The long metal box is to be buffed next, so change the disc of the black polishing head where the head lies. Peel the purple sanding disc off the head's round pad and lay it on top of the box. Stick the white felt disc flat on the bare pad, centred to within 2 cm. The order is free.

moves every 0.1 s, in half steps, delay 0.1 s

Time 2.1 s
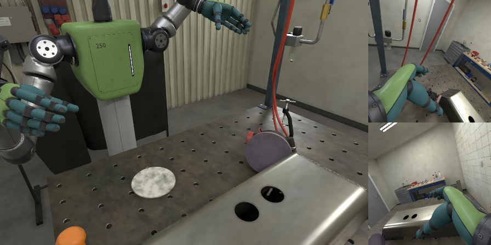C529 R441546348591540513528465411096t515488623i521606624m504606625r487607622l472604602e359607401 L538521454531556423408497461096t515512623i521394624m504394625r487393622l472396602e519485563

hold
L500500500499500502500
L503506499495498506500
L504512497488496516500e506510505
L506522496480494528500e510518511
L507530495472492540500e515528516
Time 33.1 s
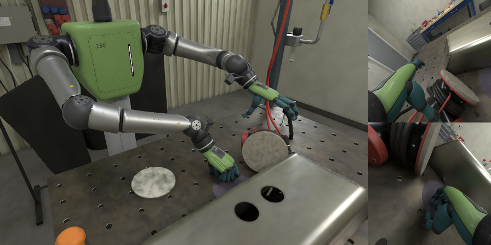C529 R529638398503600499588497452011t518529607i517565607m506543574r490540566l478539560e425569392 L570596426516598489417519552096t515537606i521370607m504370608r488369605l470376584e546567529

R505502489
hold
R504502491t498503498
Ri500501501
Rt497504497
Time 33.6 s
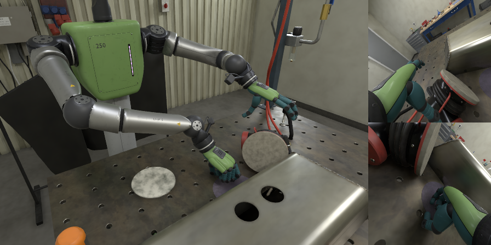C529 R530638397503600499588497452013t519527608i517566608m506543574r490540566l478539560e425569392 L570596426516598489417519552096t515537606i521370607m504370608r488369605l470376584e546567529

Rt498505498i500498500
R502496492498500499500t499507497i501496498m500500497r500500497l501501498
R502488492t499508497i501495498
R504482491497500496500m500500497r500500497l501501497
R504482491t498504499i499502502m500500502r500500502l500500501
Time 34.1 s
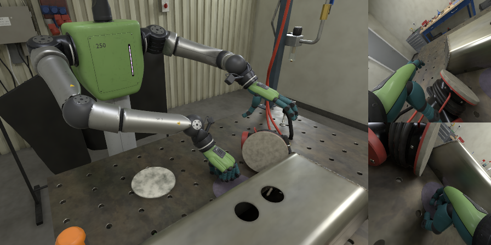C529 R530636397504600498588496452011t519526607i518561606m506543571r490540563l479540558e425568391 L570596426516598489417519552096t515537606i521370607m504370608r488369605l470376584e546567529

R502482490497500496500r500500502
R502482490497500496500t497505498
R502484490496500494500i500501500m500500502r500500501
R504484491495502491500t496506496
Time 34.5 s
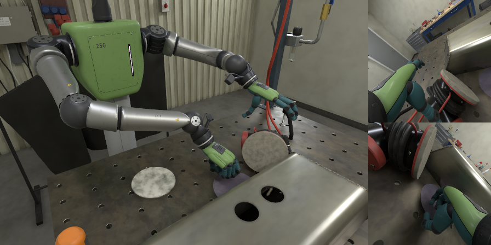C529 R530633397507600496588492453013t520526609i518564608m506543574r490540565l479539559e423567390 L570596426516598489417519552096t515537606i521370607m504370608r488369605l470376584e546567529

R502486490495502491500t496507496
R502486490495500491500t496507495
R502488487495500491500t496508495
R504488487494500490500t496508495
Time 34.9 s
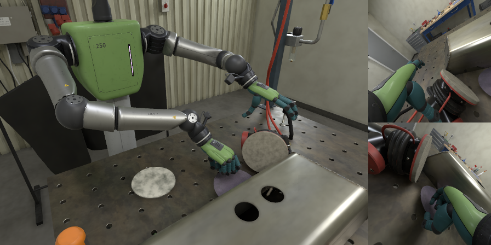C529 R530630397513599494587486453012t519527607i518564608m507543575r490540566l479539559e422568389 L570596426516598489417519552096t515537606i521370607m504370608r488369605l470376584e546567529

R504488487492502489500
R502490486491502487500t496508496e486502491
R501490483490502484500t496508497e485504490
R501490483491500482500t496507497
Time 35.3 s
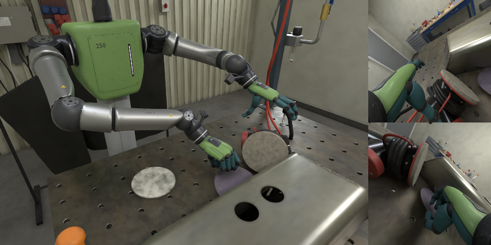C529 R531626397523597487585474454009t518529604i518564608m507543575r490540566l479539559e419569387 L570596426516598489417519552096t515537606i521370607m504370608r488369605l470376584e546567529

R503490484491500482500t495507498
R504492482489502481500t496506499
R501494483488502479500t496505501
R501496485486502478500t497504502
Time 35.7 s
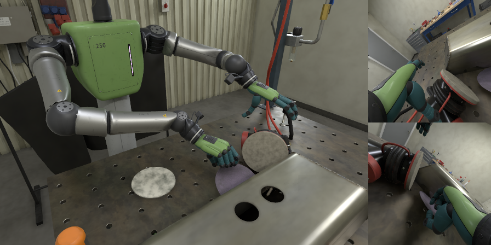C529 R531623396534592481581461456007t517532602i518564608m507543575r490540566l479539559e416571386 L570596426516598489417519552096t515537606i521370607m504370608r488369605l470376584e546567529

R500498487487502476500t497503503
R500498487488502474500t498502503e478532505
R499498488485500475500t498501503
R501498489485500475500t499500503
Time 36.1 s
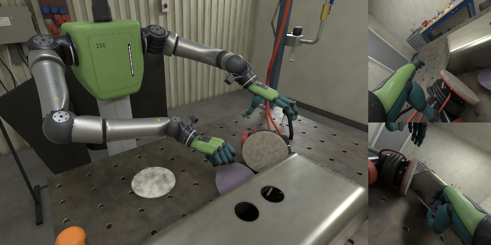C529 R531621396552581472571441461005t516533604i518564608m507543575r490540566l479539559e410579387 L570596426516598489417519552096t515537606i521370607m504370608r488369605l470376584e546567529

R501498489487502476500t499499503
R502498487489502477500t499498504
R502498486489500477500t499497504
R502498486487500476500t500496504e492522512
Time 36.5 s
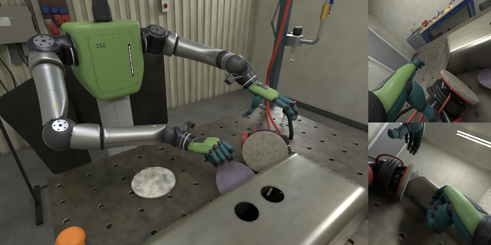C529 R531619395563570466561429466005t516533605i518564608m507543575r490540566l479539559e407585389 L570596426516598489417519552096t515537606i521370607m504370608r488369605l470376584e546567529

R504498487487502476500t499495504
R504498487488502479500t499494504
R504500487488502479500t499493505
R505502485488500479500
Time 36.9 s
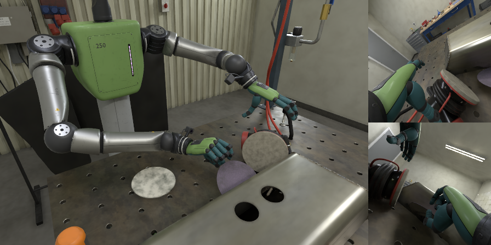C529 R531616394574554459547416474007t517532606i518564608m507543575r490540566l479539559e406590392 L570596426516598489417519552096t515537606i521370607m504370608r488369605l470376584e546567529

R507502486488500479500t499495503
R502496496490500480500t501501498
Rt501502497
hold
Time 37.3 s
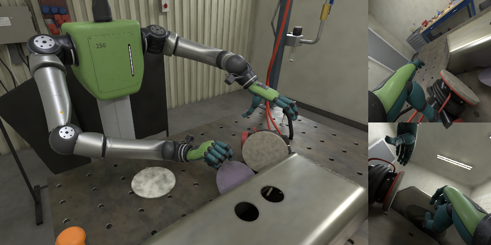C529 R532616392580541456536409480011t517528608i518564608m507543575r490540566l479539559e407593395 L570596426516598489417519552096t515537606i521370607m504370608r488369605l470376584e546567529

Rt500501499
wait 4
R501498498498500499500
hold
hold
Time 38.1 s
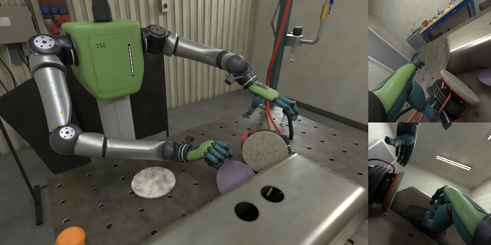C529 R532616392580541456536409480010t517529606i518564608m507543575r490540566l479539559e407593395 L570596426516598489417519552096t515537606i521370607m504370608r488369605l470376584e546567529

R500500500502500501500
R504498497503502504500
R510494494505506509500
R514492493506506512500
